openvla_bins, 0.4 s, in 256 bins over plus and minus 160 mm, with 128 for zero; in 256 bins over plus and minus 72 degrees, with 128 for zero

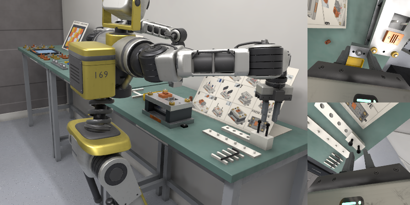R 407 56 1064, -4 95 31, 99 1 10, 28. L 102 -102 1409, -4 95 32, -82 15 -55, 51. Base. Camera 488, 4 -95 -32

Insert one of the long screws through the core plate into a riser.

128 128 128 128 128 128 65 113 140 48 128 127 128 91 128 128 128
